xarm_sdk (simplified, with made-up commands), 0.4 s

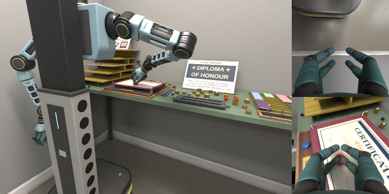R 394 -111 873, 32 69 -65, 91 -42 0, 3, tips 18 -10 131, 19 10 131, -19 9 132, -19 -10 132. L -40 359 483, -19 0 -98, -98 0 19, 25, tips 18 21 131, 19 -21 131, -19 -21 131, -19 21 131. Base. Camera -582 -608 1074, 88 37 -29, 39 -92 2
right.set_servo_cartesian([394.2, -110.8, 873.5, -179.9, -49.8, 64.9])
right.set_gripper_position(23)
right.move_thumb(18.5, -9.6, 131.3)
right.move_index(18.6, 9.6, 131.3)
right.move_middle(-18.6, 8.9, 132.1)
right.move_ring(-18.6, -10.4, 132.1)
left.set_servo_cartesian([-40.0, 358.6, 482.8, 169.2, -0.1, -90.1])
left.set_gripper_position(194)
left.move_thumb(18.5, 20.8, 131.2)
left.move_index(18.6, -20.8, 131.3)
left.move_middle(-18.6, -20.7, 131.3)
left.move_ring(-18.6, 21.0, 131.2)
base.move(0.0, 0.0, 0.0)

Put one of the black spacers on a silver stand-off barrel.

right.set_servo_cartesian([394.5, -111.0, 913.5, -179.5, -49.9, 64.7])
right.set_gripper_position(24)
right.move_thumb(18.5, -9.8, 131.4)
right.move_index(18.6, 10.0, 131.0)
right.move_middle(-18.6, 11.0, 132.1)
right.move_ring(-18.6, -9.7, 131.5)
left.set_servo_cartesian([-39.6, 358.6, 483.3, 169.1, 0.0, -90.1])
left.move_thumb(18.5, 20.9, 131.2)
left.move_index(18.6, -21.4, 131.5)
left.move_middle(-18.6, -20.6, 130.6)
left.move_ring(-18.6, 21.1, 131.5)
